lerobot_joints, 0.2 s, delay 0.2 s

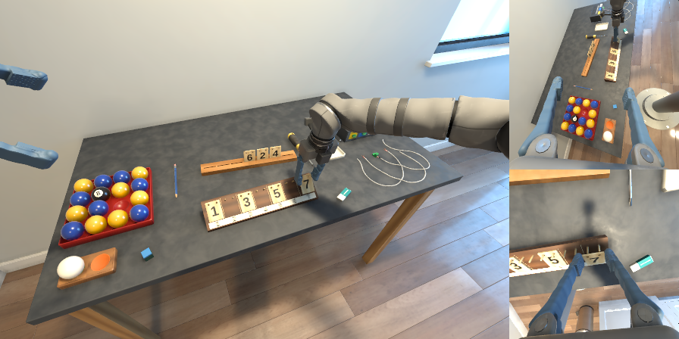R joints 97 35 -111 89 -110 79 13, 606 -186 79, 11 4 -99, 31 -95 0, 44. L joints 47 72 8 131 -108 114 -58, 389 295 442, 55 -50 -67, -84 -36 -41, 124. Camera 102 -2 610, 72 -2 -70, -3 -100 0
{"right_j1.pos": 96.8, "right_j2.pos": 35.0, "right_j3.pos": -111.3, "right_j4.pos": 88.7, "right_j5.pos": -110.3, "right_j6.pos": 79.2, "right_j7.pos": 12.6, "right_grip.pos": 36, "left_j1.pos": 47.4, "left_j2.pos": 72.4, "left_j3.pos": 7.9, "left_j4.pos": 130.5, "left_j5.pos": -108.1, "left_j6.pos": 113.9, "left_j7.pos": -57.7, "left_grip.pos": 100}

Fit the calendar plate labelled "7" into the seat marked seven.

{"right_j1.pos": 96.2, "right_j2.pos": 34.6, "right_j3.pos": -111.3, "right_j4.pos": 88.1, "right_j5.pos": -110.7, "right_j6.pos": 78.4, "right_j7.pos": 12.9, "right_grip.pos": 32, "left_j1.pos": 47.4, "left_j2.pos": 72.4, "left_j3.pos": 7.9, "left_j4.pos": 130.5, "left_j5.pos": -108.1, "left_j6.pos": 113.9, "left_j7.pos": -57.7, "left_grip.pos": 100}
